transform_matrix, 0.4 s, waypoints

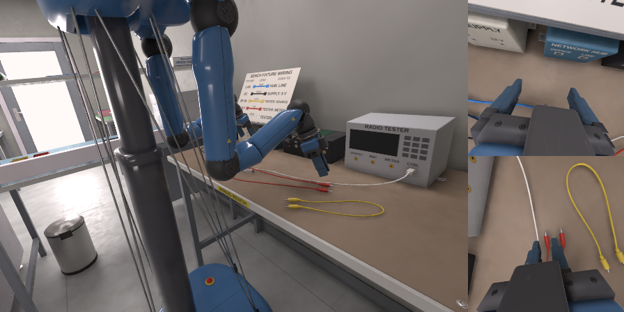R 391 -301 60, 17 -33 -93, -90 -43 -1, 24. L 477 221 88, 41 0 -91, 0 -100 0, 94. Base. Camera -254 -742 403, 52 79 -33, 81 -58 -11
right matrix: 0.399 -0.902 0.166 0.391 -0.838 -0.432 -0.334 -0.301 0.373 -0.006 -0.928 0.060; gripper: 0.024
left matrix: 0.913 -0.004 0.407 0.477 -0.003 -1.000 -0.003 0.221 0.407 0.001 -0.913 0.088; gripper: 0.094
base: 0.000 0.000 0.000

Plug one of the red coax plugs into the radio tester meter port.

right matrix: 0.402 -0.902 0.159 0.392 -0.836 -0.432 -0.338 -0.301 0.373 0.003 -0.928 0.030; gripper: 0.018
